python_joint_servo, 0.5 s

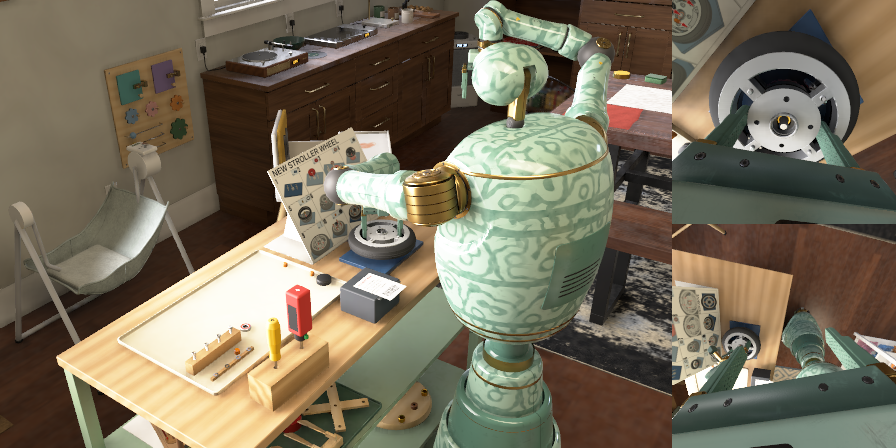R joints 140 55 -108 101 -110 133 -135, 408 -300 449, 0 0 -100, -74 -67 0, 110. L joints 80 6 -97 69 107 -93 58, 497 4 71, 0 1 -100, -57 -82 -1, 91. Torso joints 389. Base. Camera -869 1116 1050, 72 -50 -47, -58 -81 -3
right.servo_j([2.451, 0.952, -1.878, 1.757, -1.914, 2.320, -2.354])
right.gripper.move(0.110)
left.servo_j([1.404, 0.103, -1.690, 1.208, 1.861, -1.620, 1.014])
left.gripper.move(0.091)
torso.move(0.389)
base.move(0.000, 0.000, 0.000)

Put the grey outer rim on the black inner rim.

right.servo_j([2.451, 0.951, -1.878, 1.756, -1.914, 2.320, -2.355])
left.servo_j([1.394, 0.096, -1.690, 1.193, 1.851, -1.613, 1.004])
left.gripper.move(0.081)
